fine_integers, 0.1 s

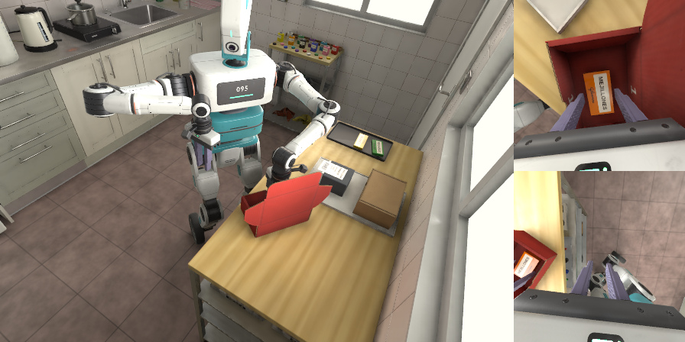R 299 -209 164, 0 0 -100, -87 -49 1, 32. L 499 12 44, 0 0 -100, 100 -1 0, 73. Base. Camera 1111 -421 932, -64 35 -69, 41 91 8
29862,-20871,16370,27074,-15828,-36,3151,49919,1243,4397,22268,22153,-37,7281,0,0,0

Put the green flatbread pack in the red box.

29849,-20888,16372,27075,-15827,-33,3151,49646,2084,8669,22269,22167,-44,7281,-1,-1,-1
